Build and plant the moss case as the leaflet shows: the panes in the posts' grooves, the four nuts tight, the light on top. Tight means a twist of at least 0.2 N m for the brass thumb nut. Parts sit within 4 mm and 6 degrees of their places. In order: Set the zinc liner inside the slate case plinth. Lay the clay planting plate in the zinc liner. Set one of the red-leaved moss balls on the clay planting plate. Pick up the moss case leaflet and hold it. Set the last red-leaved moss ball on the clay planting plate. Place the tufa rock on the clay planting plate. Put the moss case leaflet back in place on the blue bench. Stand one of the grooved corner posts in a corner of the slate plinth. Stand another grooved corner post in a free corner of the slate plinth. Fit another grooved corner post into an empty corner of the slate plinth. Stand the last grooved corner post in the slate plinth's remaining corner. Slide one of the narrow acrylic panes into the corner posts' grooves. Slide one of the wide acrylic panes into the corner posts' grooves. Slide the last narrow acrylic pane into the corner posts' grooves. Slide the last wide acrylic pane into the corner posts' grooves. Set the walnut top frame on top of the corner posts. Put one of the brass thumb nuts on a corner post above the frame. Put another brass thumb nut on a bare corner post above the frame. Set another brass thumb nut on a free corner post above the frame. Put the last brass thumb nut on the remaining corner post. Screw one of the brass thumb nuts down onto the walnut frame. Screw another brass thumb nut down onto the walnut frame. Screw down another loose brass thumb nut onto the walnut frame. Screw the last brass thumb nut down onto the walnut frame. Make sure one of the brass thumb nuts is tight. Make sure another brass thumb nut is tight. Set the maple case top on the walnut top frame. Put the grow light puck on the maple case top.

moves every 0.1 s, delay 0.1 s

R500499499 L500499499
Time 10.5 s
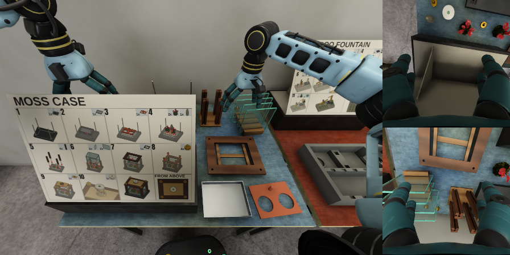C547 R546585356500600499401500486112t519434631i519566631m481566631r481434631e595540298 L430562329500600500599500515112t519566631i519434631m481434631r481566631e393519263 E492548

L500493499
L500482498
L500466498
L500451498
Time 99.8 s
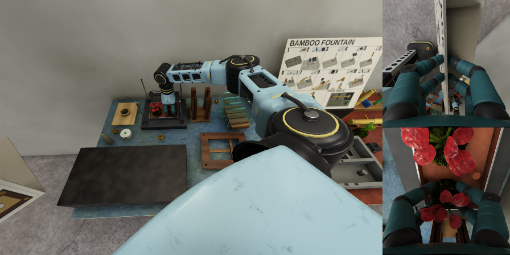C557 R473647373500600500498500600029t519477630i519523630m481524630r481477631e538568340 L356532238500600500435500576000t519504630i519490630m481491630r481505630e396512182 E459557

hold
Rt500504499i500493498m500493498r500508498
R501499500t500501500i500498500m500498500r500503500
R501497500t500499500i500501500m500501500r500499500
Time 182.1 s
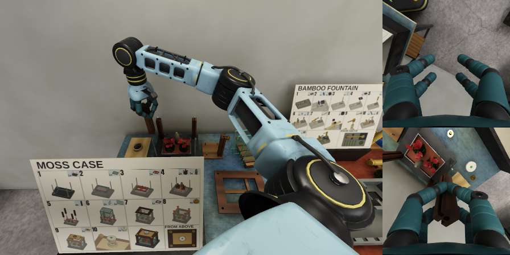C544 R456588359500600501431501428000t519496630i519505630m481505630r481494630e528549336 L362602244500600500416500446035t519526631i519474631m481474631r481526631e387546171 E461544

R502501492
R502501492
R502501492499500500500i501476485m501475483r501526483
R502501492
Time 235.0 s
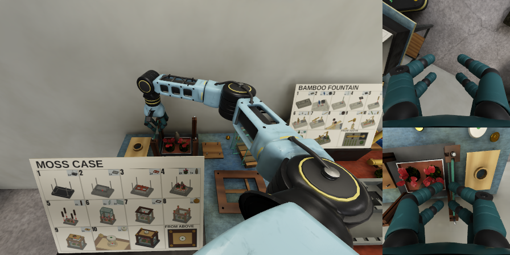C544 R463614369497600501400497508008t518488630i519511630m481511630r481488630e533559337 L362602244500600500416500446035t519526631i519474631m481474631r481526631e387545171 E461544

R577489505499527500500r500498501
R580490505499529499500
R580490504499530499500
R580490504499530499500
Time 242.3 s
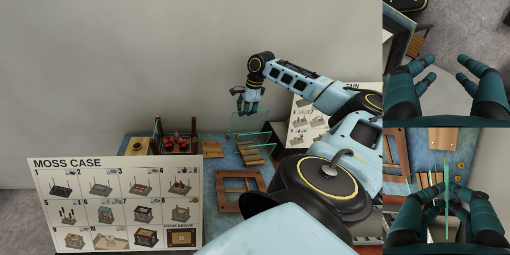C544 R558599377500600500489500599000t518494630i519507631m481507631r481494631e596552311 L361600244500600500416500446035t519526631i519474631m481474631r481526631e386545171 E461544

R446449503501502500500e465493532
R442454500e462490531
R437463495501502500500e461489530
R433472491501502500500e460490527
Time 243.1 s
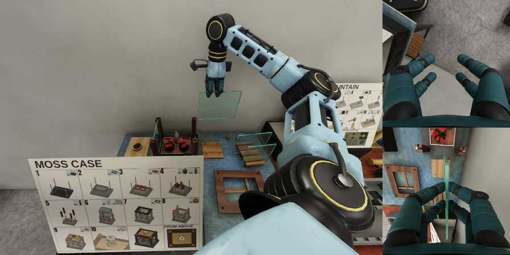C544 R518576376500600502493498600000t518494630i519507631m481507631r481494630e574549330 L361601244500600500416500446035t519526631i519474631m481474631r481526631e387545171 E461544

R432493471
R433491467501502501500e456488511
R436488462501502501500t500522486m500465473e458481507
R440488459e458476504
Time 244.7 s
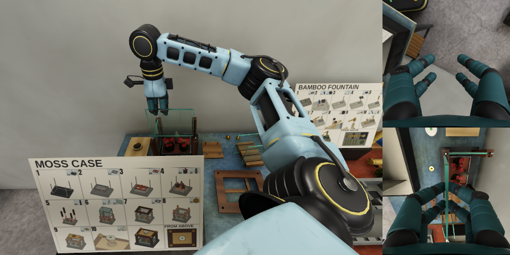C544 R472579351500600504498496600000t518494630i519507631m481507631r481494631e545542337 L361601244500600500416500446035t519526631i519474631m481474631r481526631e387545171 E461544

R503499500
hold
R502499500
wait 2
R501500500
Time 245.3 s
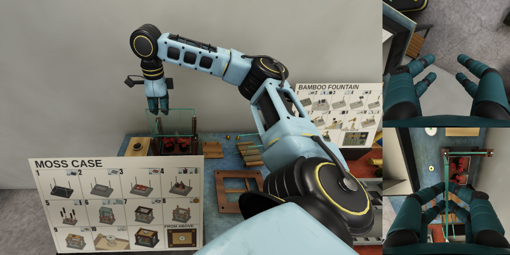C544 R472579352500600504498496600000t518494630i519507631m481507631r481494631e546542337 L361601244500600500416500446035t519526631i519474631m481474631r481526631e387545171 E461544

R501502501501501499500
R500505501501502498500
R500506501
R499507500500501498500
R500506500500500498500
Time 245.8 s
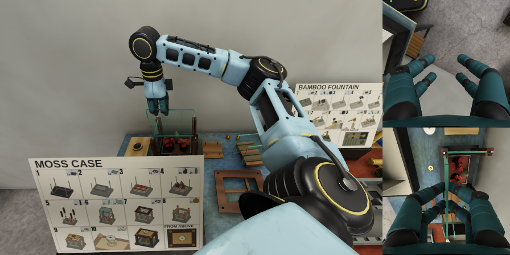C544 R472580352502600504500496600000t518494630i519507631m481507631r481494631e545543337 L361601244500600500416500446035t519526631i519474631m481474631r481526631e387545171 E461544

R500506499
R500506499
R500507499500500499500
R501507499
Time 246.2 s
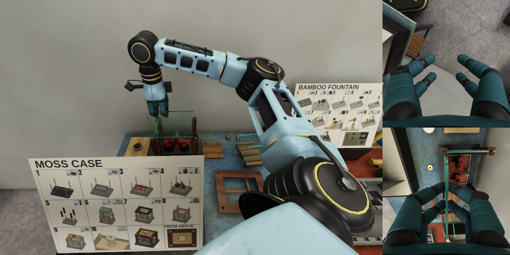C544 R471583352504600504500496600000t518494630i519507631m481507631r481494631e544543337 L361601244500600500416500446035t519526631i519474631m481474631r481526631e387545171 E461544

R501507500
R501507500
R501507500
R501507499
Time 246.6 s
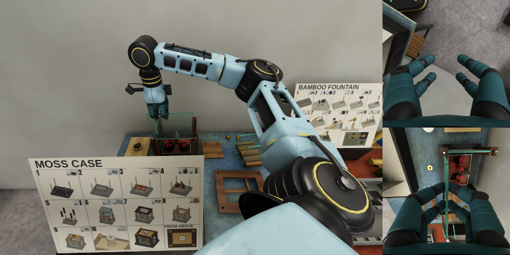C544 R471585352504600504500496600000t518494630i519507631m481507631r481494631e543544337 L361601244500600500416500446035t519526631i519474631m481474631r481526631e387545171 E461544

R501506499
R500505499
R500504499
Rt500522487i500466475m500464472
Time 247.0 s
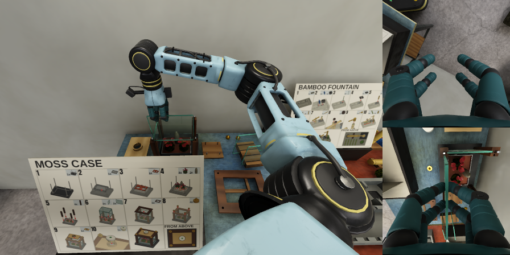C544 R471587352504600504500496600000t518494630i519507631m481507631r481494631e543545337 L361601244500600500416500446035t519526631i519474631m481474631r481526631e387545171 E461544

R501502499500500501500
R502502499
R503503499500500502500
R505504500500500502500
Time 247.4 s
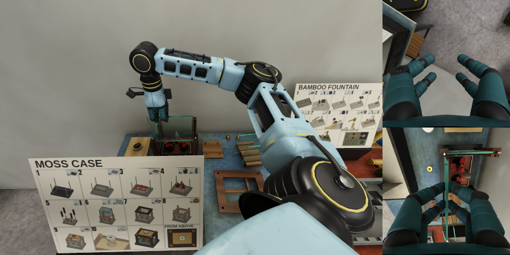C544 R471588352504600504500496600000t518494630i519507631m481507631r481494630e544546337 L361601244500600500416500446035t519526631i519474631m481474631r481526631e387545171 E461544

R506505500500500503500
R506505500
R501499500500500500500
hold
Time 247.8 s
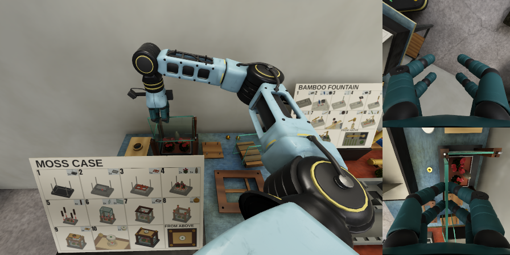C544 R472589352502600504500496600000t518494630i519507631m481507631r481494630e546546338 L362601244500600500416500446035t519526631i519474631m481474631r481526631e387545171 E461544

hold
hold
hold
R502500499
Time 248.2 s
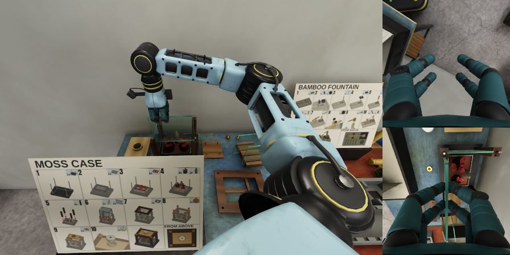C544 R471589352504600504500496600000t518494630i519507631m481507631r481494630e544546337 L361601244500600500416500446035t519526631i519474631m481474631r481526631e387545171 E461544

R502499500
R502493500500500502500
R502486500
R501480500
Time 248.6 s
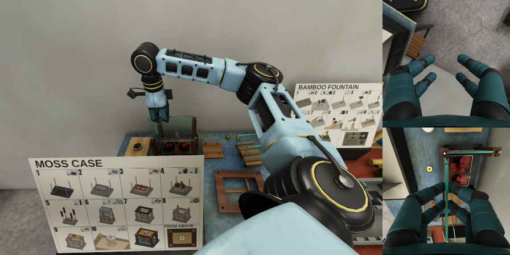C544 R471588352503600504500496600000t518494630i519507631m481507631r481494630e545546337 L361601244500600500416500446035t519526631i519474631m481474631r481526631e387545171 E461544

R502477499
R504477499500500503500
R506480499501499505500
R506487499501499505500
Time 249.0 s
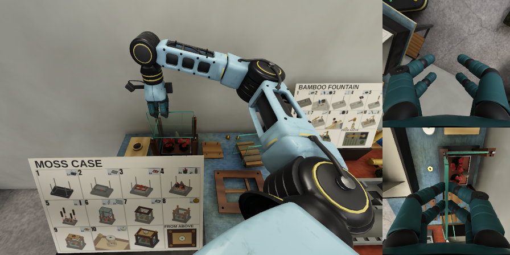C544 R472582352501600504500496600000t518494630i519507631m481507631r481494630e545544337 L361601244500600500416500446035t519526631i519474631m481474631r481526631e387545171 E461544

hold
hold
hold
hold
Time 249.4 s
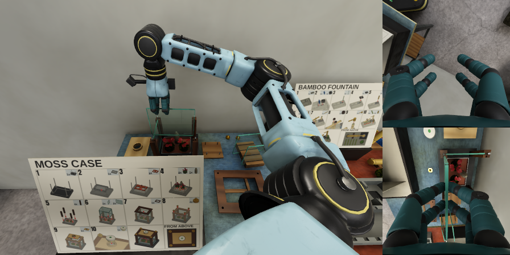C544 R473579352497600505499495600000t518494630i519507631m481507631r481494630e547544337 L361601244500600500416500446035t519526631i519474631m481474631r481526631e387545171 E461544

R501499499
hold
R500501500499500498500
R498503500499499497500
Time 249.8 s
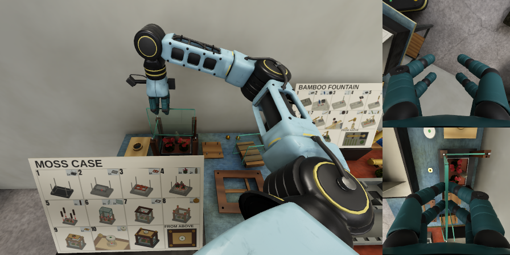C544 R473579352497600505499495600000t518494630i519507631m481507631r481494630e548544337 L361601244500600500416500446035t519526631i519474631m481474631r481526631e387545171 E461544

R497505500499499496500
R498506500499499497500
R499507499
R500507499500500498500
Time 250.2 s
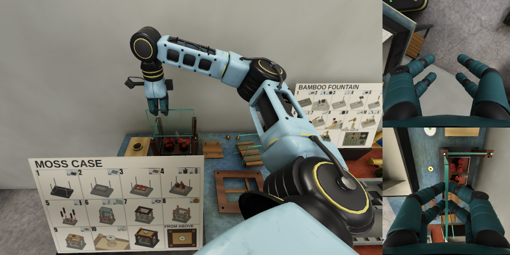C544 R472581352501600503498497600000t518494630i519507631m481507631r481494630e545544337 L361601244500600500416500446035t519526631i519474631m481474631r481526631e387545171 E461544

R500507499
R500506499
R500507499500500499500
R501507499
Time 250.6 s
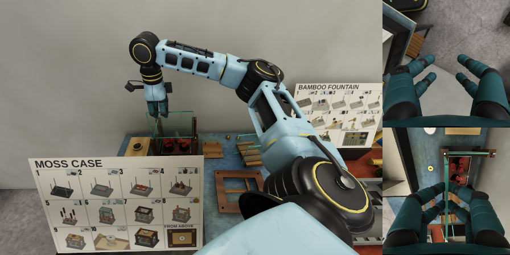C544 R471583352502600503498497600000t518494630i519507631m481507631r481494630e544544337 L361601244500600500416500446035t519526631i519474631m481474631r481526631e387545171 E461544

R501507499
R502507500
R501507500
R501506500
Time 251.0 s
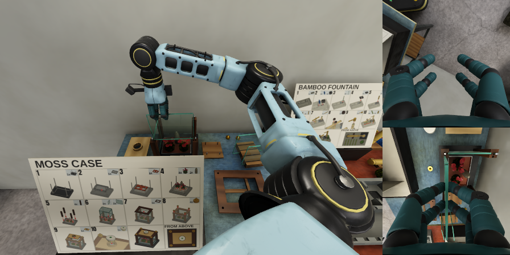C544 R471586352503600503498497600000t518494630i519507631m481507631r481494630e544545337 L361601244500600500416500446035t519526631i519474631m481474631r481526631e387545171 E461544

R500505499
R500504499
R500504499
hold
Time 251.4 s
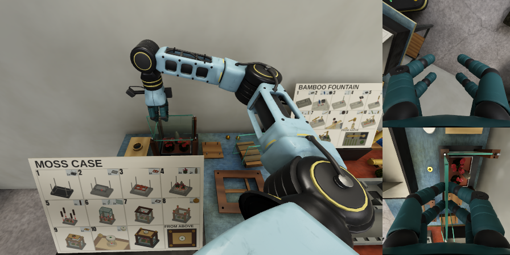C544 R471588352503600503498497600000t518494630i519507631m481507631r481494630e544546337 L361601244500600500416500446035t519526631i519474631m481474631r481526631e387545171 E461544

R501502499500500501500
R502502499
R503503499500500502500
R504504499500500502500
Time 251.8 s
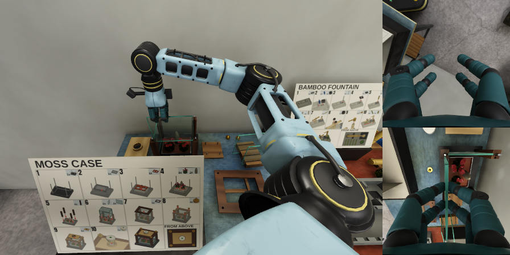C544 R471589352502600503498497600000t518494630i519507631m481507631r481494630e544547337 L361601244500600500416500446035t519526631i519474631m481474631r481526631e387545171 E461544

R505504499500500503500
R505503500
hold
hold
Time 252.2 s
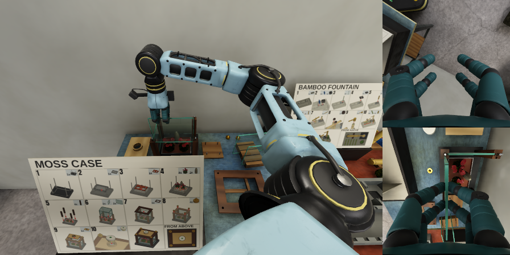C544 R472590352500600503498497600000t518494630i519507631m481507631r481494630e547548337 L361601244500600500416500446035t519526631i519474631m481474631r481526631e387545171 E461544

R502500499
hold
hold
R501511499
R501523499e502505500
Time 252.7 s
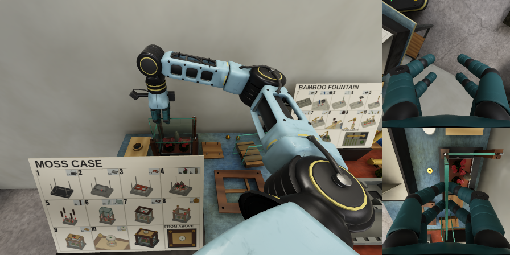C544 R472590352499600503498497600000t518494630i519507631m481507631r481494630e547548337 L361601244500600500416500446035t519526631i519474631m481474631r481526631e387545171 E461544

R501537499
R501545499
R501550499
R501550499
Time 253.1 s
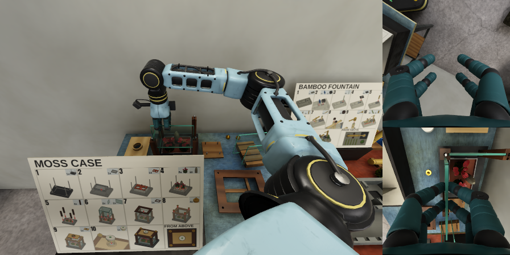C544 R472602352500600503498497600000t518494630i519507631m481507631r481494630e548550338 L361601244500600500416500446035t519526631i519474631m481474631r481526631e387545171 E461544

R501547499500500501500
R501540499
R502530499
R501520499
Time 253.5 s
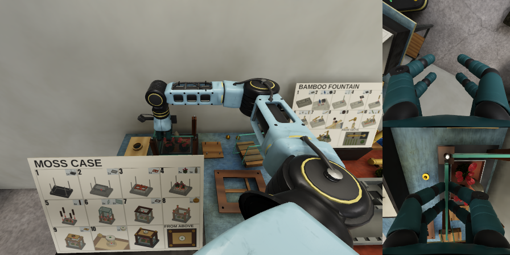C544 R472617352499600503498497600000t518494630i519507631m481507631r481494630e548556338 L361600244500600500416500446035t519526631i519474631m481474631r481526631e387545171 E461544

R501513499
R501509499
Ri500466474
hold
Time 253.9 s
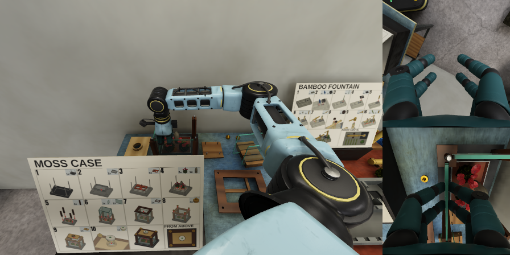C544 R472622352499600503498497600000t518494630i519507631m481507631r481494630e548559337 L361601244500600500416500446035t519526631i519474631m481474631r481526631e387545171 E461544

R501501499
R501500499
hold
hold
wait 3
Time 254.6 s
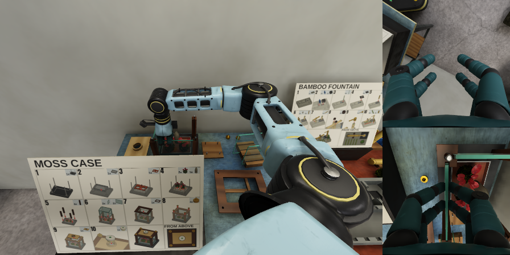C544 R472622352499600503498497600000t518494630i519507631m481507631r481494630e548559337 L361601244500600500416500446035t519526631i519474631m481474631r481526631e387545171 E461544

R500499498
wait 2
Rt500517492i500472482m500472481r500526484
Rt500506498i500490495m500489495r500510496
Rt500499500i500501500m500501500r500499500
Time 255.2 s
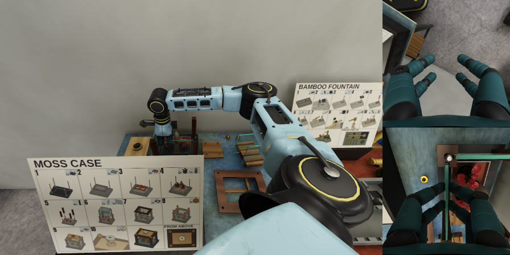C544 R472622352499600503498497600000t518493631i519507631m481507631r481493630e548559337 L361600244500600500416500446035t519526631i519474631m481474631r481526631e387545171 E461544

Rt500497500i500503500m500503500r500497500
Rt500495499i500504499m500504499r500495499
Rt500493500i500505500m500506500r500493500
Rm500505500
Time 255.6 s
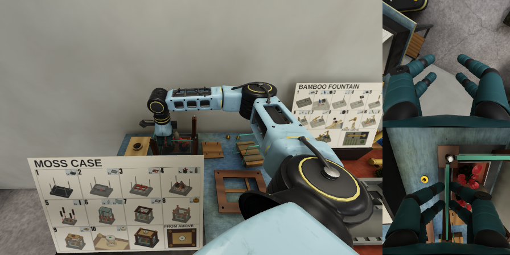C544 R472622352499600503498497600006t518489630i519512631m481511631r481489630e548559337 L361601244500600500416500446035t519526631i519474631m481474631r481526631e387545171 E461544

Rm500503500r500497501
R502498500
R502490500
R501482500e501492500
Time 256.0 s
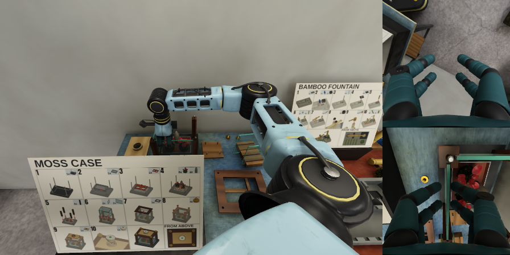C544 R472622352499600503498497600014t518485631i519515631m481515631r481485631e548559337 L361601244500600500416500446035t519526631i519474631m481474631r481526631e387545171 E461544

R501483500e500492500
Re500494500
hold
hold
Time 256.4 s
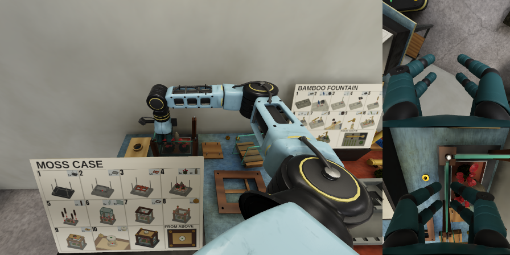C544 R472619352499600503498497600014t518485631i519515631m481515631r481485631e548558338 L361602244500600500416500446035t519526631i519474631m481474631r481526631e387545171 E461544

hold
hold
R512492499t500502500i500496499m500497499r500504499
R525484499t500508497i500487495m500488495r500513495
R542474498500499500500t500503499i500494498m500495499r500506498
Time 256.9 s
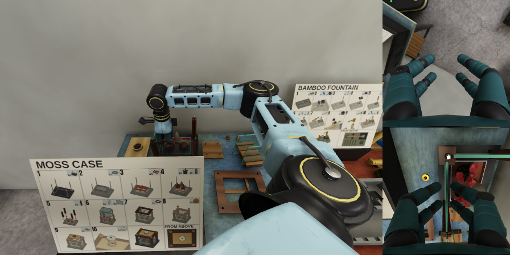C544 R473618352499600503498497600013t518485631i519514631m481515631r481486631e549558337 L361602244500600500416500446035t519526631i519474631m481474631r481526631e387545171 E461544

R555468498499498500500t500508497i500487495m500488495r500513495
R566465498t500497502i500506503m500505503r500494503
R572465498499498499500i500507503r500493503
R577470497499498499500
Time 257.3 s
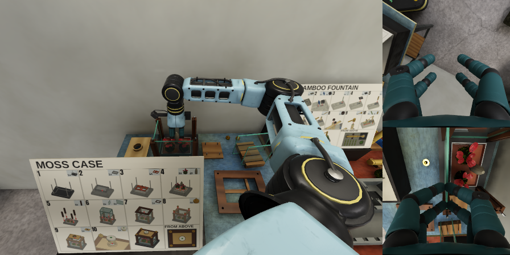C544 R488609352498600503497497600000t518491629i519505628m481508629r481494629e564555334 L361602244500600500416500446035t519526631i519474631m481474631r481526631e387545171 E461544

R580475497499498499500i500504501
R582483497498498499500
R584490497498498498500
R584495496498497498500e552505447
